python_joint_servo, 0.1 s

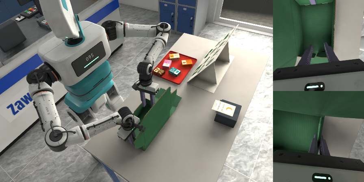R joints 75 27 -95 96 75 -80 68, 443 -96 819, 0 0 -100, 3 -100 0, 8. L joints 81 41 -92 119 75 -77 -3, 407 106 892, 12 -14 -98, -98 -15 -10, 46. Torso joints 384. Base. Camera 868 -392 1818, -48 45 -75, 77 63 -12
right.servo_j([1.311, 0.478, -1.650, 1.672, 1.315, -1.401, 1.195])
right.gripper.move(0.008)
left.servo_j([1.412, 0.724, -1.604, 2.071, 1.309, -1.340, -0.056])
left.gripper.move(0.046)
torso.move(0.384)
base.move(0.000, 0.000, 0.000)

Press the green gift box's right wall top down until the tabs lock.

right.servo_j([1.309, 0.482, -1.648, 1.676, 1.315, -1.398, 1.196])
right.gripper.move(0.005)
left.servo_j([1.337, 0.689, -1.580, 2.162, 1.123, -1.249, 0.227])
left.gripper.move(0.006)
